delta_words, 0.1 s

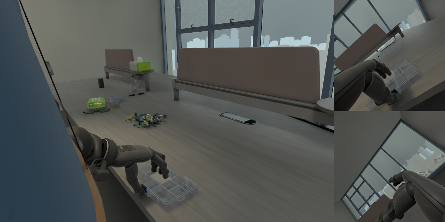R 228 7 111, -20 -8 98, 95 -26 18, 96, tips 17 -13 122, 29 106 124, 6 107 125, -18 107 121. L -62 342 502, 24 95 18, -76 30 -57, 56, tips 17 -18 125, 27 -89 125, 6 -92 124, -16 -82 121. Camera 371, -2 29 96, 100 5 0

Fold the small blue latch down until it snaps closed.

R right 1 down 1 away 2 tipaway 0 L left 1 near 2 tipnear 1 tipleft 1 open 1t500501500i500499500m500499500r500499500
